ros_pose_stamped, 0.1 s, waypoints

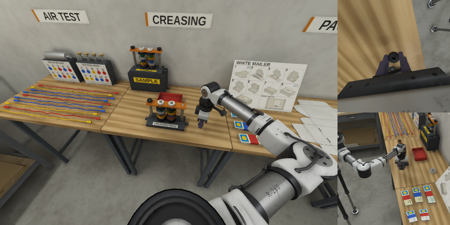R 733 -103 910, 0 0 -100, -98 21 0, 28. Base. Head 8 45. Camera 251 11 1461, 70 10 -71, 14 -99 0
pose: {position: {x: 0.7334, y: -0.1029, z: 0.9101}, orientation: {x: 0.629, y: -0.777, z: -0.003, w: 0.000}}
gripper: {position: 0.0275}
base: {forward: 0.0000, left: 0.0000, turn_left: 0.000}
head: {pan: 0.138, tilt: 0.785}

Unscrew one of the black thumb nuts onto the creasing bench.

pose: {position: {x: 0.7296, y: -0.1110, z: 0.8742}, orientation: {x: 0.607, y: -0.795, z: -0.002, w: 0.000}}
gripper: {position: 0.0003}
base: {forward: 0.0000, left: -0.0001, turn_left: 0.000}
head: {pan: 0.155, tilt: 0.783}
